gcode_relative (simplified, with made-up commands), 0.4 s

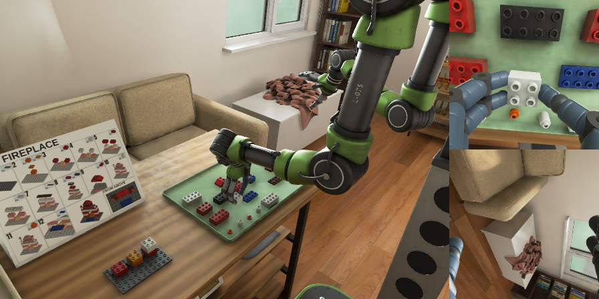R 538 -410 269, 83 -23 -50, 51 -4 86, 126, tips 0 -75 146, 12 74 147, -12 74 147. L 428 157 57, 0 0 -100, 3 -100 0, 25, tips 0 21 144, 12 -22 146, -12 -22 146. Base. Camera -146 858 751, 58 -64 -50, -72 -69 4

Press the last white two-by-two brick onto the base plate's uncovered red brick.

T2 G91 G1 X3.6 Y43.1 Z14.9 A0.0 B0.1 C5.4 S11.0
